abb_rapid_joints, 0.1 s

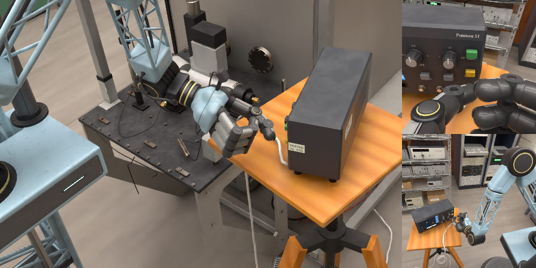R joints -51 38 30 135 62 -78 71, 399 512 97, 88 28 -38, 30 -95 0, 0, tips 0 0 176, 30 14 132, 0 15 132, -30 14 132. Torso joints 582. Camera 966 -169 854, -58 50 -64, 73 68 -12
MoveAbsJ [-51.0,37.5,30.0,135.2,62.0,-77.6,70.5], vmax, fine, tool0;
g_MoveTo 0.0;
Set_thumb [0.0,0.1,176.3];
Set_index [30.3,14.2,132.3];
Set_middle [0.0,14.7,132.1];
Set_ring [-30.3,14.2,132.3];
Set_torso [582.0];

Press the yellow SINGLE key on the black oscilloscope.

Set_thumb [0.0,-0.3,175.8];
Set_index [30.3,14.3,132.4];
Set_middle [0.0,14.9,132.5];
Set_ring [-30.3,14.3,132.4];
